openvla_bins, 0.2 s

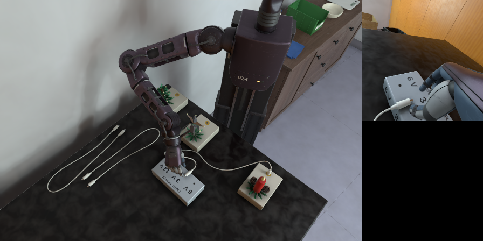R 7 189 1071, 30 65 70, -15 75 -64, 17, tips 13 19 104, 13 60 105, 5 36 62, -8 34 56, -18 33 50. Base. Camera 2071, 0 -57 -82

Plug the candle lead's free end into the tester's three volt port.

129 129 126 127 102 120 50 128 129 128 128 128 128 128 128 128 128 128 128 128 128 128 128 128 128
